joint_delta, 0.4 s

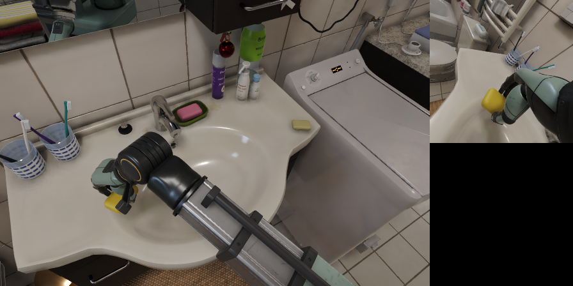R joints -69 105 76 76 7 -69 -17, 245 610 963, 5 0 -100, 9 100 0, 47, tips 15 15 124, 21 77 125, 5 77 125, -12 75 121. Torso joints 510. Camera 9 323 1543, 61 15 -78, 27 -96 3

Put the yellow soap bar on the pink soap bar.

R603524483483483477521485t501519497i500488498m500494499r500499500
